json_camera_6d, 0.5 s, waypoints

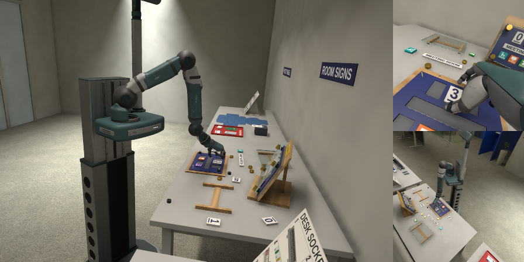R 117 149 1499, 4 74 67, 97 13 -21, 37, tips 15 11 125, 15 83 125, 6 44 74. Base. Camera 606, 5 -96 -28
{"arm": {"position": [0.117, 0.149, 1.499], "rotation": [0.246, -0.656, 0.714, 0.968, 0.133, -0.211], "gripper": 0.037, "thumb": [0.015, 0.011, 0.125], "index": [0.015, 0.083, 0.125], "middle": [0.006, 0.044, 0.074]}, "base": [0.000, 0.000, 0.000]}

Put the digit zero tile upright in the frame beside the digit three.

{"arm": {"position": [0.160, 0.172, 1.320], "rotation": [0.586, -0.670, 0.457, 0.757, 0.251, -0.603], "gripper": 0.042, "thumb": [0.014, 0.008, 0.125], "index": [0.015, 0.086, 0.125], "middle": [0.006, 0.044, 0.074]}, "base": [0.000, 0.000, -0.001]}
